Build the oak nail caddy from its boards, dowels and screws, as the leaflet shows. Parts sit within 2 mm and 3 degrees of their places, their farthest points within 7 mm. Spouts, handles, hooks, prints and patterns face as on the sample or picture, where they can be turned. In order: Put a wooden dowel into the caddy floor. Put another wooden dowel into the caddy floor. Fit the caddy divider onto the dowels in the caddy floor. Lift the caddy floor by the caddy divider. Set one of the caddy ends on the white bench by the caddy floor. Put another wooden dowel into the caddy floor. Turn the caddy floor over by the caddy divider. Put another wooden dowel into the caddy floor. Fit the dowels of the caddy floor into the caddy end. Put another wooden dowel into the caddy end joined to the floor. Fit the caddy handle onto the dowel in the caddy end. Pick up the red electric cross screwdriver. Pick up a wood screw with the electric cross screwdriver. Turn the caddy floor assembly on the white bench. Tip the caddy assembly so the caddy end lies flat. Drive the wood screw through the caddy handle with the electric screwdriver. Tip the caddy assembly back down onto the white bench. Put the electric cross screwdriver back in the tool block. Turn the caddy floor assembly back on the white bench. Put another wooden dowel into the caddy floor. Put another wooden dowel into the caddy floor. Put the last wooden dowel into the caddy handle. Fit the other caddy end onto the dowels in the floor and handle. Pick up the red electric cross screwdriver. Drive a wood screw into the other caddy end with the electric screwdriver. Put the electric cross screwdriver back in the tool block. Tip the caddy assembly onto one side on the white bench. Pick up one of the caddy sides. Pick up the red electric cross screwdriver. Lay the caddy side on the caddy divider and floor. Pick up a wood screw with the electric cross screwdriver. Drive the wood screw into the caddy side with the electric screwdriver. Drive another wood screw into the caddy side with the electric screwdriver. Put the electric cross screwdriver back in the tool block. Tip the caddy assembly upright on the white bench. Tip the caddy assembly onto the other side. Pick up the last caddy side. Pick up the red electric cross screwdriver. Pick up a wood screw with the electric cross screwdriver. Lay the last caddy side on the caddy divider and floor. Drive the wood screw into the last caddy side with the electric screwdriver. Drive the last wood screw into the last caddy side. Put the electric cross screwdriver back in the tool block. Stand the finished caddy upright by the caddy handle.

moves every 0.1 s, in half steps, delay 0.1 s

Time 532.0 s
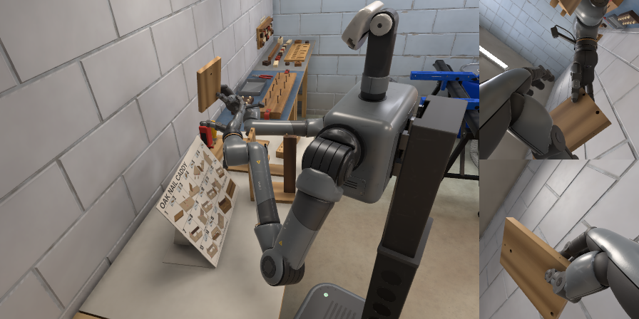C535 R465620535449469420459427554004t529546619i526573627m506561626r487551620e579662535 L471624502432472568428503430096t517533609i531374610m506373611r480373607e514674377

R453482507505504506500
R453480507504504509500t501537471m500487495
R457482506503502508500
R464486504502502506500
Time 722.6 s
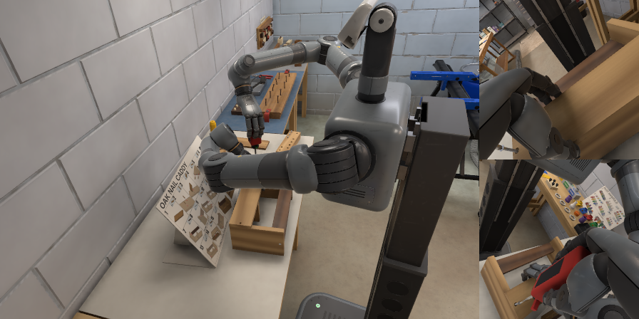C535 R503646503498600496528497404035t518520624i526571625m506571625r486564621e576594553 L497692483500600492405502531069t517495624i528409625m506410625r484412621e480626416

R502500499r499500500 Li500523499m501511499r496504500
R502500499r499500500 Li500523499m501511499r496504500
R500500500r499500500 Li500523499m501511499r496504500
R500500500r499500500 Li500523499m501511499r496504500
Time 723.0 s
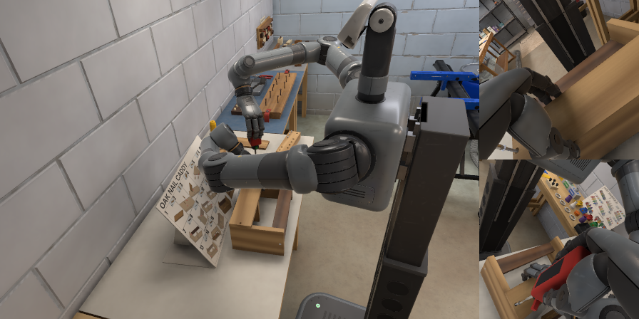C535 R503647503498600496528497404035t518520624i526571625m506571625r486564621e577594553 L497692483500600492405502531069t517495624i528409625m506410625r484412621e480626416

Rr499500500 Li500523499m501511499r496504500
Rr499500500 Lt503463494i500523499m501511499r496504500
Rr499500500 Li500523499m501511499r496504500
Rr499500500 Li500523499m501511499r496504500
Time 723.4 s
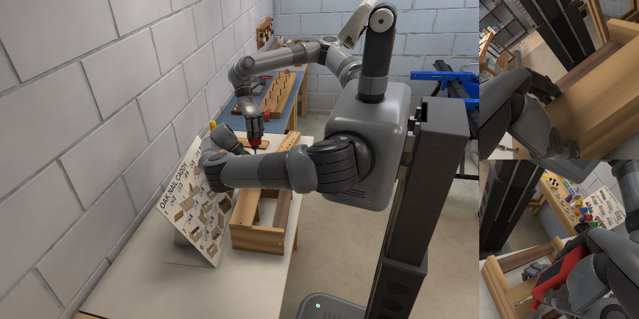C535 R503647503498600496528497404035t518520624i526571625m506571625r486564621e577594553 L497692483500600492405502531069t517495624i528409625m506410625r484412621e480626416

Rr499500500 Li500523499m501511499r496504500
Rr499500500 Li500523499m501511499r496504500
R502500499r499500500 Li500523499m501511499r496504500
R502502499t506551476r499500500 Li500523499m501511499r496504500
R502506499r499500500 Li500523499m501511499r496504500
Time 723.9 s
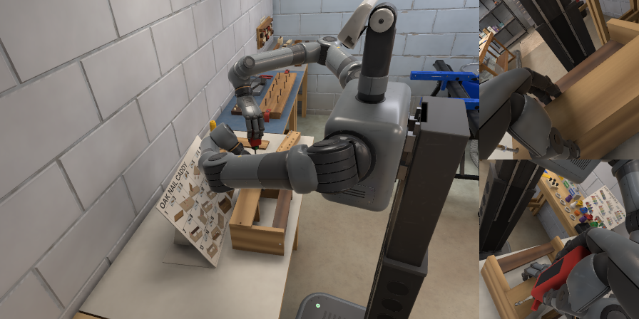C535 R503647503498600496528497404035t517520624i526571625m506572625r486564621e577594553 L497692483500600492405502531069t517495624i528409625m506410625r484412621e480626416

R500508500r499500500 Li500523499m501511499r496504500
R500510500t508551476r499500500 Li500523499m501511499r496504500
R500512500r499499500 Li500523499m501511499r496504500
Rr499499500 Li500523499m501511499r496504501
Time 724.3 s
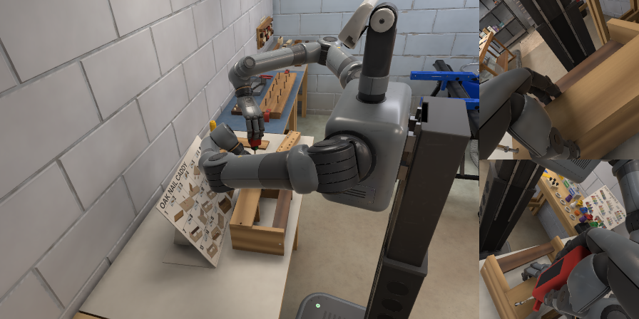C535 R503647503498600496528497404035t516520623i526571625m506572624r486564621e577594553 L497692483500600492405502531069t517495624i528409625m506411625r484412621e480626416

R501512502r499499500 Li500523499m501511499r496504501
Rr499499500 Li500523499m501511499r496504500
Rr499499500 Li500523499m501511499r495503500
Rt509551476r499499500 Li500523499m501511499r495503500
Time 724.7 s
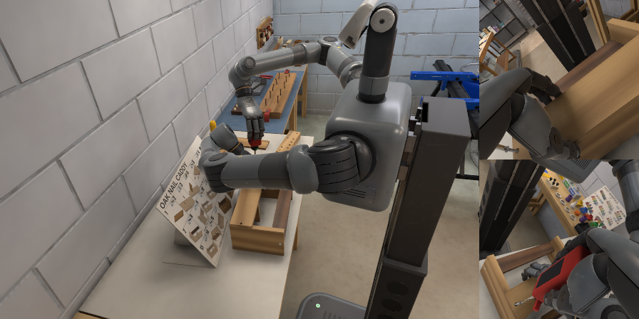C535 R503647502498600496529497404035t516520623i526571625m506572624r486564621e577594553 L497692483500600492405502531069t517495624i528409625m506411625r484412621e480626416

Rr499499500 Lt502463494i500523499m501511499r496504500
Rr499499500 Li500523499m501511499r496504500
Rr499499500 Li500523499m501511499r496504500
Rr499499500 Li500523499m501511499r496504500
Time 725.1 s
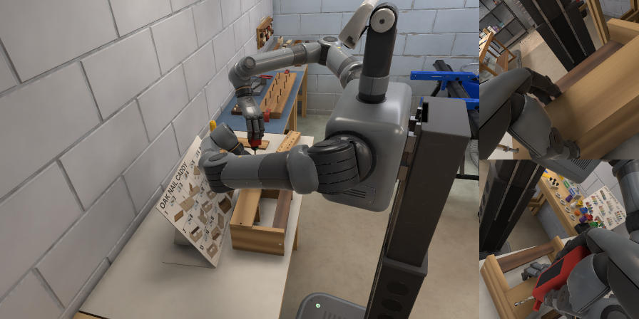C535 R503647502498600496529497404035t516520624i526571625m506572624r486564621e577594553 L497692483500600492405502531069t517495624i528409625m506411625r484412621e480626416

Rt510551476r499500500 Li500523499m501511499r496504500
Rr499500500 Li500523499m501511499r496504500
R499512503r499500500 Li500523499m501511499r496504500
Rr498500500 Li500523499m501511499r495504500
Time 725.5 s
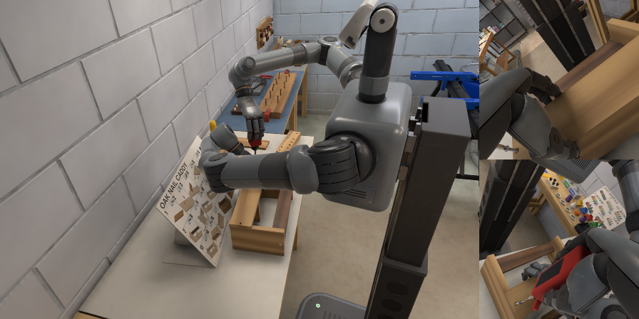C535 R503647502498600496529497404035t517520624i526571625m506572624r486564621e577595553 L497692483500600492405502531069t517495624i528409625m506411625r484412621e480626416

Rt508551476r498500500 Li500523499m501511499r495504500
Rr498500500 Li500523499m501511499r495504500
Rr498500500 Li500523499m501511499r495504500
Rr498500500 Li500523499m501511499r495504500
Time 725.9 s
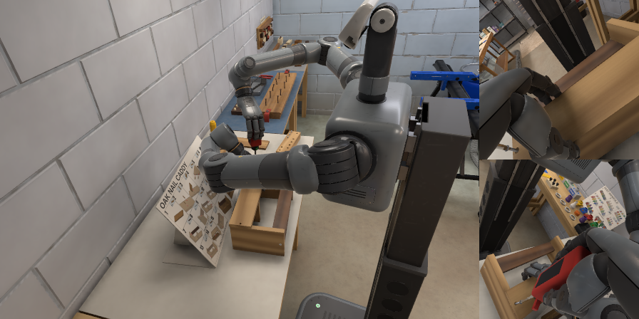C535 R503647502498600496529497404035t517520624i526571625m506572624r486564621e577595553 L497692483500600492405502531069t517495624i528409625m506410625r484412621e480626416

Rr498500500 Li500523499m501511499r495504500
Rr498500500 Li500523499m501511499r495504500
Rr498500500 Li500523499m501511499r495504500
Rr498500500 Li500523499m501511499r495504500
